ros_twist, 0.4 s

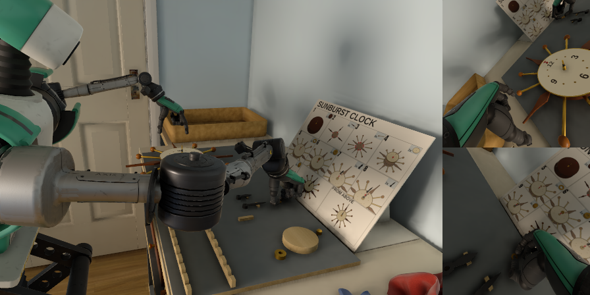R 685 16 9, 0 -1 -100, 87 50 0, 2, tips 18 34 107, 18 59 108, 6 43 74, -10 40 66, -21 39 60. L 463 492 96, -1 1 -100, -97 26 1, 62, tips 15 6 124, 15 -99 125, 6 -43 74, -10 -40 66, -22 -39 60. Base. Camera 276 -666 457, 30 89 -34, 95 -31 3

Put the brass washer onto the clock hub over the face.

right_twist: {linear: {x: -0.001, y: -0.001, z: 0.016}, angular: {x: 0.00, y: 0.00, z: 0.00}}
right_gripper: {position: 0.000}
right_thumb: {thumb_x: 0.000, thumb_y: 0.002, thumb_z: -0.004}
right_index: {index_x: -0.001, index_y: -0.002, index_z: -0.004}
right_middle: {middle_x: 0.000, middle_y: -0.002, middle_z: -0.008}
right_ring: {ring_x: 0.002, ring_y: 0.000, ring_z: -0.008}
right_little: {little_x: 0.002, little_y: 0.000, little_z: -0.008}
left_twist: {linear: {x: 0.000, y: 0.000, z: 0.000}, angular: {x: 0.00, y: 0.00, z: 0.00}}
left_gripper: {position: 0.062}
left_thumb: {thumb_x: 0.000, thumb_y: 0.000, thumb_z: 0.000}
left_index: {index_x: 0.000, index_y: 0.000, index_z: 0.000}
left_middle: {middle_x: 0.000, middle_y: 0.000, middle_z: 0.000}
left_ring: {ring_x: 0.000, ring_y: 0.000, ring_z: 0.000}
left_little: {little_x: 0.000, little_y: 0.000, little_z: 0.000}
cmd_vel: {linear: {x: 0.000, y: 0.000}, angular: {z: 0.000}}
